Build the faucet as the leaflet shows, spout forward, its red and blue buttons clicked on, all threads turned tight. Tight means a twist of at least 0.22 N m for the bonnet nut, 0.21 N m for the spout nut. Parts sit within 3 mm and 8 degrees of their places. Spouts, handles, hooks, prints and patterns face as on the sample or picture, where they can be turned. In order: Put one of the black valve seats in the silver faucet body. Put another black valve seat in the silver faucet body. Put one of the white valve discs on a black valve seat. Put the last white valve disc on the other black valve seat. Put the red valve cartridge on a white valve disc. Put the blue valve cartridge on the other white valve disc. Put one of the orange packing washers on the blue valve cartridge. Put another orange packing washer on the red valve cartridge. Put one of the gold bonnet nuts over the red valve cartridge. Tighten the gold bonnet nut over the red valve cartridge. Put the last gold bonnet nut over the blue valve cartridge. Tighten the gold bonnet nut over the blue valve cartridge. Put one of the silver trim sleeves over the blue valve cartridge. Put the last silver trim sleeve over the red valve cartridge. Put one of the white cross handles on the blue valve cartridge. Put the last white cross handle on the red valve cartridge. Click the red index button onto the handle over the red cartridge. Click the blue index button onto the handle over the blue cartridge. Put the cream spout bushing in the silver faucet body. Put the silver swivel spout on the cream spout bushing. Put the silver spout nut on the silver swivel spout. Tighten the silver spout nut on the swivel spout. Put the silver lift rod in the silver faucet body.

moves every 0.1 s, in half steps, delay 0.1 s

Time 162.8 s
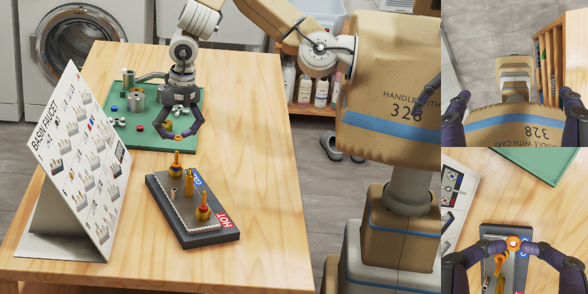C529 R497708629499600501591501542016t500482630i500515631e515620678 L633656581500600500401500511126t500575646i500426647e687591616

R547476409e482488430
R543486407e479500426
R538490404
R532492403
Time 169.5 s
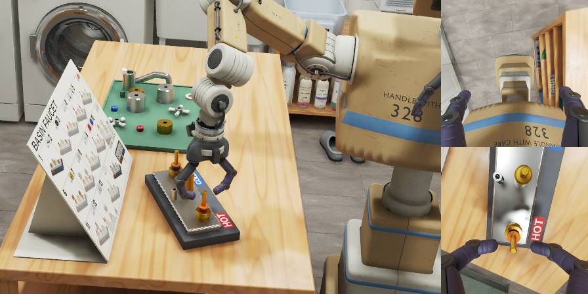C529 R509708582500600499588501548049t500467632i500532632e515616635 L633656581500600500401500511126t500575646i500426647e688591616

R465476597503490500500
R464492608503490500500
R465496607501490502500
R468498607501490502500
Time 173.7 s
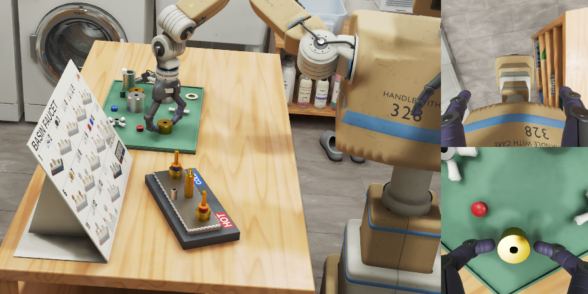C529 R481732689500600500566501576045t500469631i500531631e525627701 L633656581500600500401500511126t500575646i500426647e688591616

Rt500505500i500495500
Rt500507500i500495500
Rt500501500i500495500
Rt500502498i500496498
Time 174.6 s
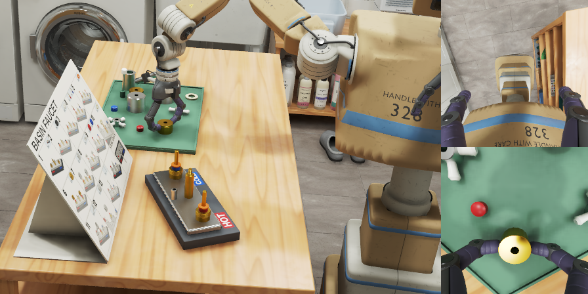C529 R481732689500600500566501576035t500474630i500526630e525627701 L633656581500600500401500511126t500575646i500426647e688591616

hold
R503480490500496500500
R505462476500488500500
R511456454500478500500
R513460435500468500500
R513464425500464500500
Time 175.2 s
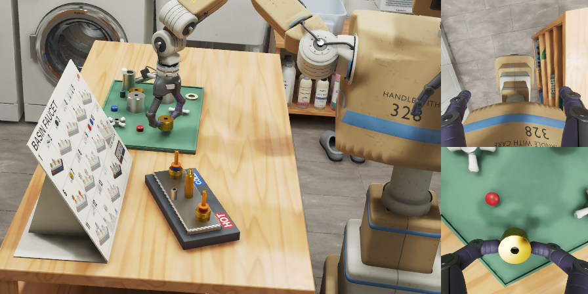C529 R483724680500600500553500585035t500474630i500526630e526622697 L633656581500600500401500511126t500575646i500426647e688591616

R515464421500462500500
R516466422500462500500e487486472
R516466422499462498500
R518464421499462498500
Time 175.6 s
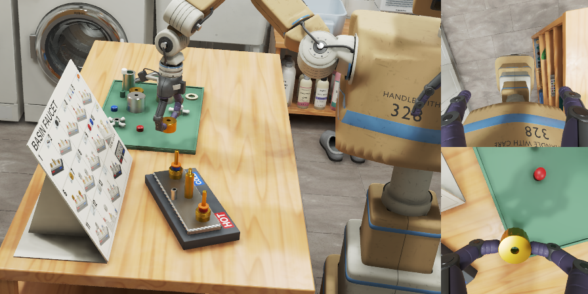C529 R485718665499600500531500595035t500474630i500526630e524617691 L633656581500600500401500511126t500575646i500426647e688591616

R518466424500464500500
R518466424498462501500
R519466426497462500500
R520464424499462498500
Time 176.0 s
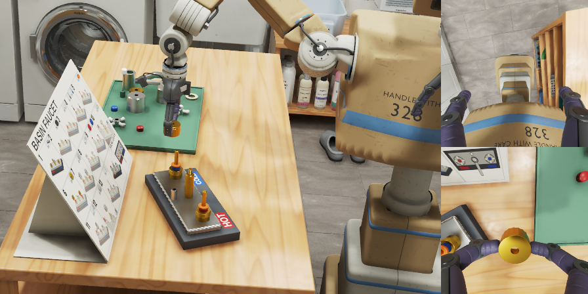C529 R489711646499600500499500600035t500474630i500526630e522613683 L633656581500600500401500511126t500575646i500426647e688591616

R523466425499464498500
R524466422499462498500
R522470426500462500500
R523476425498462501500
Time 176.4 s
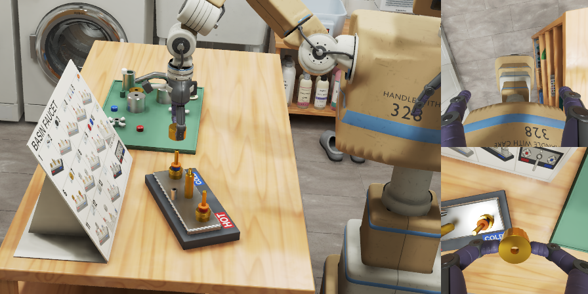C529 R493705631500600501474499597035t500474630i500526630e519610673 L633656581500600500401500511126t500575646i500426647e688591616

R523486425497462500500
R525490423499462498500
R525492423500462500500
R526492425498462501500
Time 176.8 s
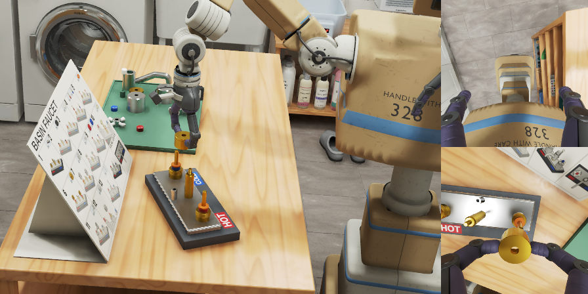C529 R498703612500600501445499583035t500474630i500526630e517609660 L632656581500600500401500511126t500575646i500426647e688591616

R527494427497464500500
R527494427497462500500
R527496429499462498500
R528498428500464500500e505508434
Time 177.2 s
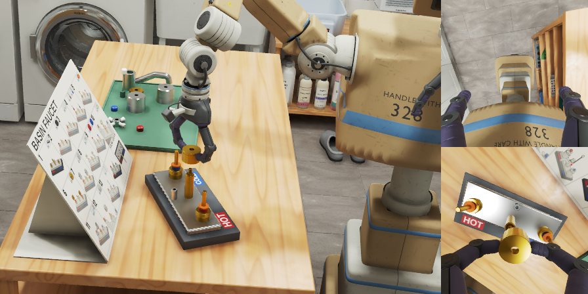C529 R504702596500600501424500565035t500474630i500526630e519608645 L633656581500600500401500511126t500575646i500426647e688591616

R532500426498464501500e505512434
R531510429497464500500e506516435
R527520439497468500500e501524439
R518534461497478500500e493530455
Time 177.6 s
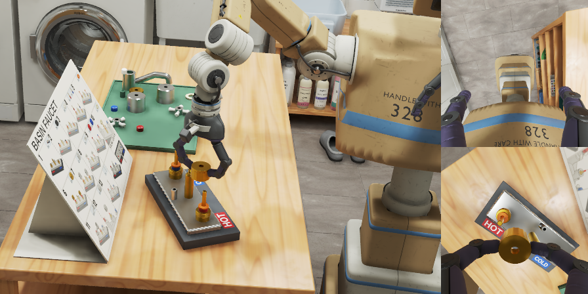C529 R510705580500600501410500543035t500474630i500526630e520611631 L633656581500600500401500511126t500575646i500426647e688591616

R508538487
R503524500
R502506503500500500500
hold
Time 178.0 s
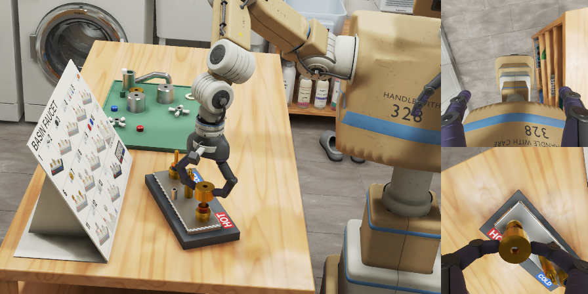C529 R511711578500600500408500539035t500474630i500526630e519614628 L632656581500600500401500511126t500575646i500426647e688591617

hold
hold
hold
hold
R501494504
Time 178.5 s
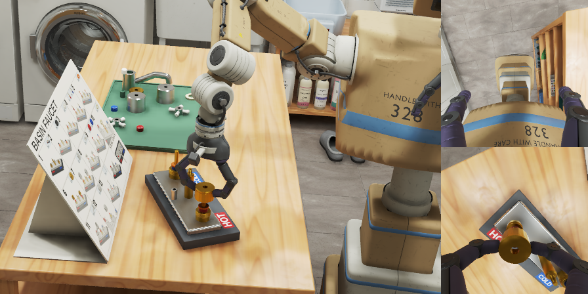C529 R511711578500600500408500539035t500474630i500526630e519614628 L633656581500600500401500511126t500575646i500426647e688591616

hold
hold
hold
R503498500
R503500500
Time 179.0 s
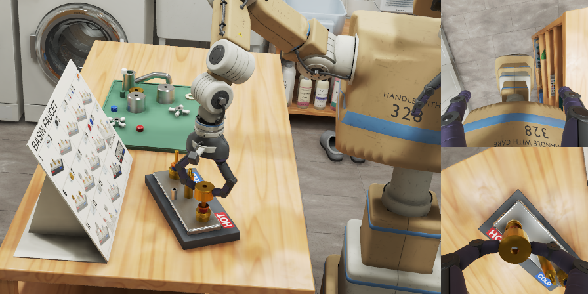C529 R511711578500600500408500539035t500474630i500526630e519614628 L633656581500600500401500511126t500575646i500426647e688591616

R503502500
R504504502
R504506502
R502508503
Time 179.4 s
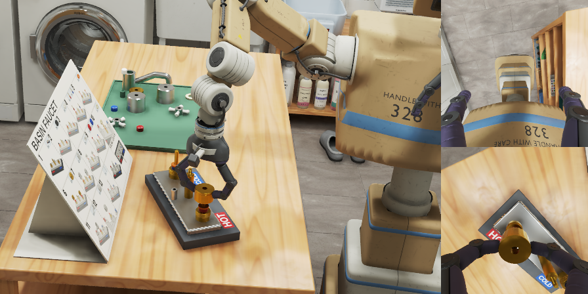C529 R511713578500600500408500539035t500474630i500526630e518615628 L633656581500600500401500511126t500575646i500426647e688591616

R501508502
R501508502
R502506503
R502506503
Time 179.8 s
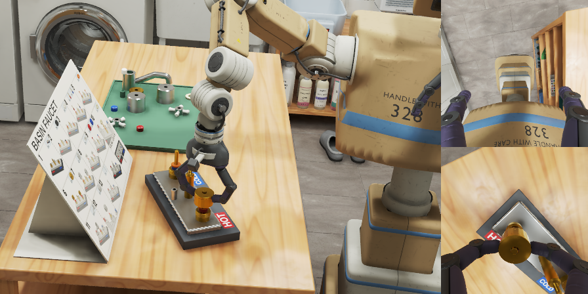C529 R511715578500600500408500539035t500474630i500526630e518617627 L633656581500600500401500511126t500575646i500426647e688591616

R502506503
R503506500
R504508502
R502508503
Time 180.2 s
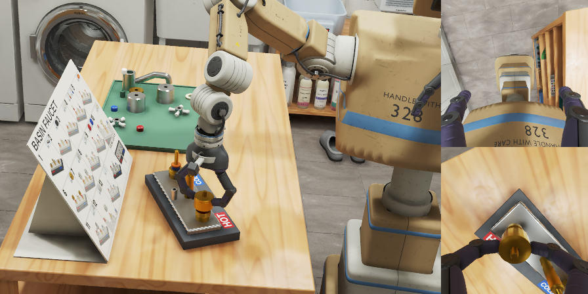C529 R511718578500600500408500539035t500474630i500526630e517618626 L633656581500600500401500511126t500575646i500426647e688591616

R502508503
R501506502
R501506502
R502508503
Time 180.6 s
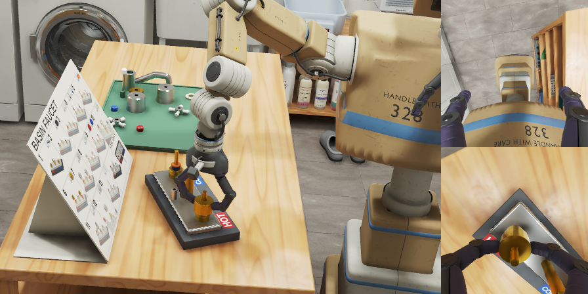C529 R511720578500600500408500539035t500474630i500526630e517619626 L633656581500600500401500511126t500575646i500426647e688591616

R502506503
R502494503
hold
hold
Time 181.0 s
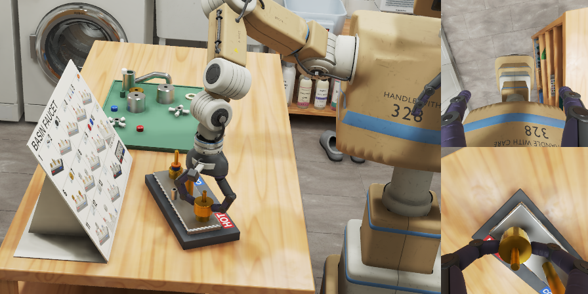C529 R511720578500600500408500539035t500474629i500526630e517619626 L632656581500600500401500511126t500575646i500426647e687591616

hold
hold
hold
R502496503498544501500
R501496504498588501500
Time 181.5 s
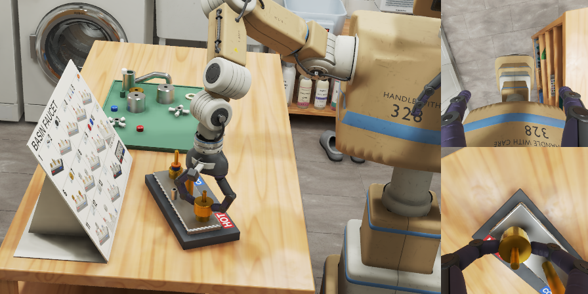C529 R511720578500600500413500550035t500474629i500526630e516619626 L633656581500600500401500511126t500575646i500426647e688591616

R502496503500606500500
R504496505500606500500
R504496505500606500500
R504496505500608500500
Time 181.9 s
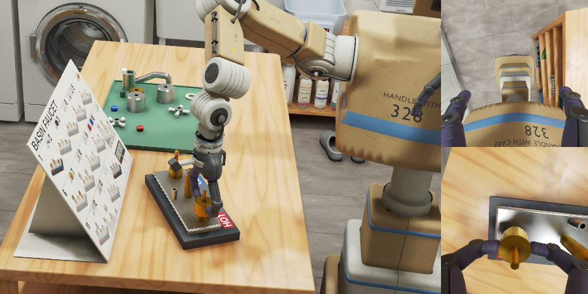C529 R511720578500600500483500599035t500474630i500526630e514622627 L632656581500600500401500511126t500575646i500426647e688591616

R505496504500608500500
R505496504500608500500
R504496502500606500500
R504496502500604500500
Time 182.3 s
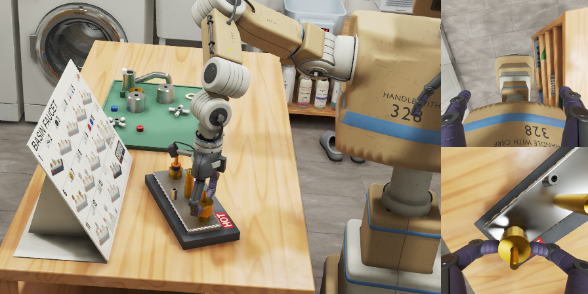C529 R511720578500600500550500586035t500474630i500526630e512625628 L632656581500600500401500511126t500575646i500426647e688591616

R506496501500606500500e490522497
R506496501500608500500
R506496501500606500500
R504496499500606500500
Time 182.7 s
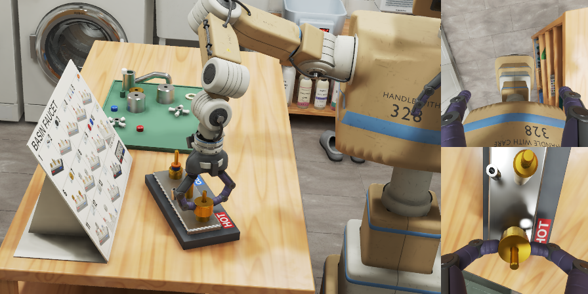C529 R511721578500600500597500526035t500474630i500526630e510629629 L632656581500600500401500511126t500575646i500426647e688591616

R504496499499606498500
R504496499499606498500
R504496499500606500500
R503496498500604500500
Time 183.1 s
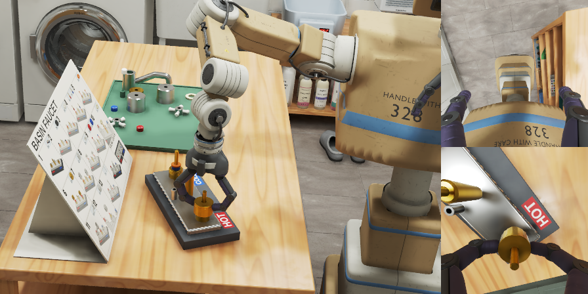C529 R511721578500600500581500442035t500474630i500526630e509631629 L633656581500600500401500511126t500575646i500426647e688591616

R502496499498606501500e500502497
R502496499498608501500
R502496499499604498500e504496495
R502496499499604498500
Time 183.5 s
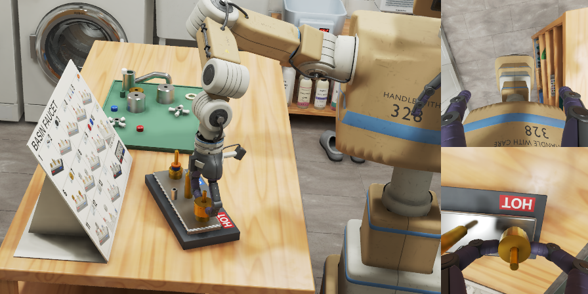C529 R511721578500600500525500403035t500474630i500526630e509631629 L633656581500600500401500511126t500575646i500426647e688591616

R502496499498606501500
R500496500498606501500e502500496
R500496500498606501500
R500496500500598500500
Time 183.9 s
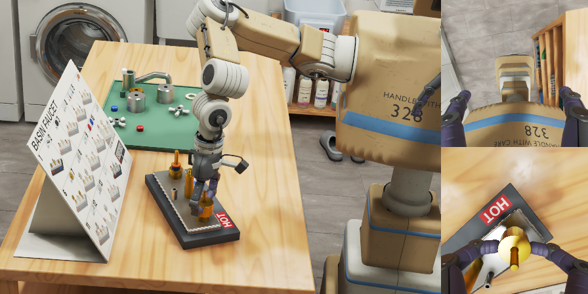C529 R511721578499600500441500419035t500474630i500526630e509631629 L633656581500600500401500511126t500575646i500426647e687591616

R500496500499562498500
R500496500498524501500
R500496500498504501500
hold
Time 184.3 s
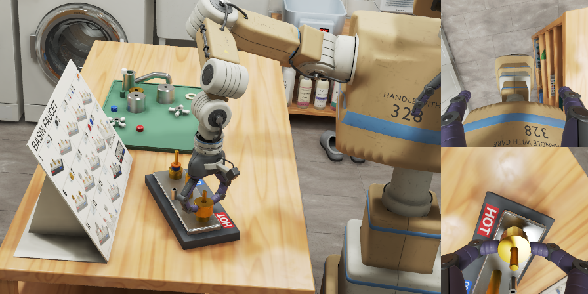C529 R511721578500600500427500432035t500474630i500525630e509632629 L633656581500600500401500511126t500575646i500426647e687591616

Rt500507498i500492498
Rt500502499i500497499
R500496500500496500500t500499500i500501500
R500496500500492500500t500497500i500503500
R501496502500488500500t500495500i500505500
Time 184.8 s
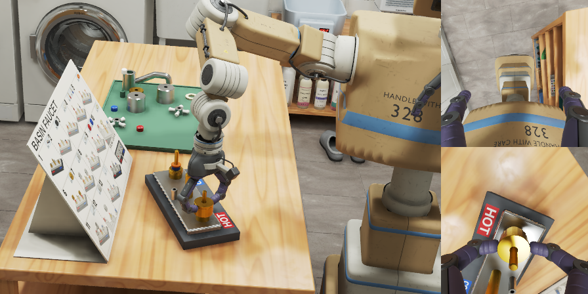C529 R511721578500600500429500429040t500470630i500527630e509632629 L632656581500600500401500511126t500575646i500426647e687591616

R501496502498482501500t500495501i500506501
R502496503498470501500i500504501
R504496502500440500500t500499501
R504496502500410500500
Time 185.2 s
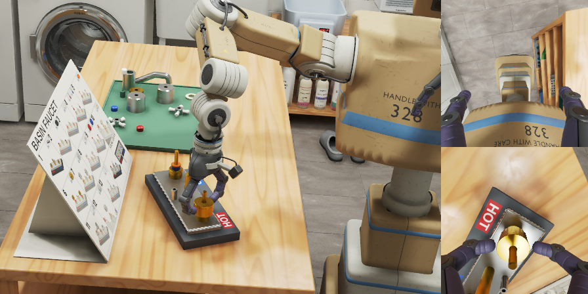C529 R511721578500600500450500414049t500466631i500532631e509631629 L632656581500600500401500511126t500575646i500426647e688591616

R504496502500396500500
R504498502500394500500
R504498502501392502500
R504496502500390500500
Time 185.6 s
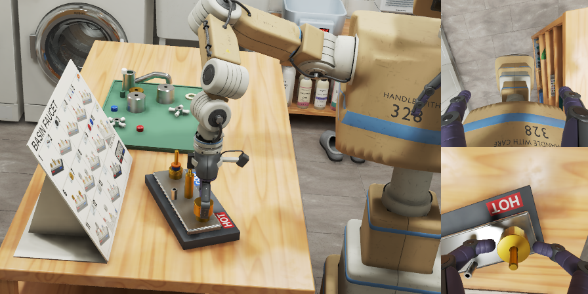C529 R511721578500600500525500403048t500467631i500532631e511628628 L633656581500600500401500511126t500575646i500426647e688591616

R504496502500392500500
R502496503500392500500
R502496503500392500500
R502496503500394500500
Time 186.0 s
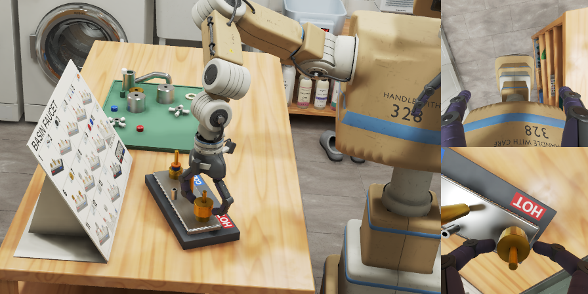C529 R511721578500600500592500461048t500467631i500532631e513625627 L633656581500600500401500511126t500575646i500426647e688591616

R502496503498394501500
R502496503498394501500e506492495
R502496503500392500500
R501496502500394500500
